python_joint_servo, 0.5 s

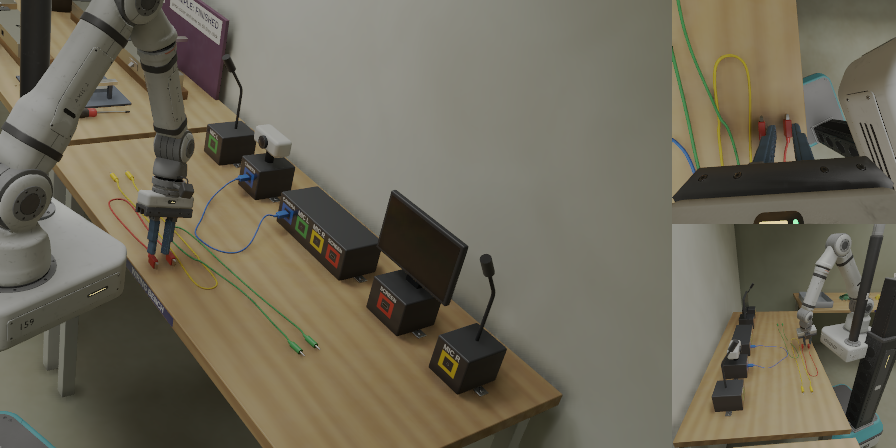R joints -89 31 131 -21 37 125, 111 327 40, 21 -28 -94, -31 -93 21, 22. Torso joints 513. Base. Camera 1145 -766 1027, -43 76 -49, 79 58 20
arm.servo_j([-1.561, 0.534, 2.285, -0.369, 0.642, 2.180])
arm.gripper.move(0.022)
torso.move(0.513)
base.move(0.000, 0.000, 0.000)

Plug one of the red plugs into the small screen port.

arm.servo_j([-1.530, 0.648, 2.164, -0.246, 0.813, 2.001])
